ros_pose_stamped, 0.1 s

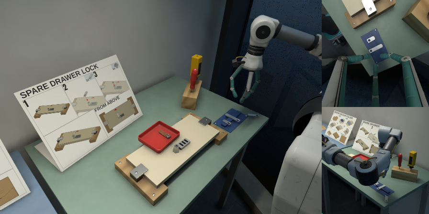R 372 -403 127, 0 1 -100, 55 -84 -1, 33, tips 0 -23 200, 20 12 199, -19 11 199. Base. Camera 83 406 625, 56 -59 -58, -71 -71 3
pose: {position: {x: 0.3723, y: -0.4027, z: 0.1272}, orientation: {x: -0.959, y: -0.285, z: -0.004, w: 0.004}}
gripper: {position: 0.0327}
thumb: {thumb_x: 0.0000, thumb_y: -0.0229, thumb_z: 0.1997}
index: {index_x: 0.0199, index_y: 0.0115, index_z: 0.1994}
middle: {middle_x: -0.0193, middle_y: 0.0114, middle_z: 0.1991}
base: {forward: 0.0000, left: 0.0000, turn_left: 0.000}

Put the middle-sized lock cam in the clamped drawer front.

pose: {position: {x: 0.3451, y: -0.4663, z: 0.1201}, orientation: {x: -0.944, y: -0.329, z: 0.001, w: 0.002}}
gripper: {position: 0.0329}
thumb: {thumb_x: 0.0000, thumb_y: -0.0225, thumb_z: 0.2000}
index: {index_x: 0.0204, index_y: 0.0121, index_z: 0.1993}
middle: {middle_x: -0.0196, middle_y: 0.0109, middle_z: 0.1997}
base: {forward: 0.0000, left: -0.0002, turn_left: 0.000}
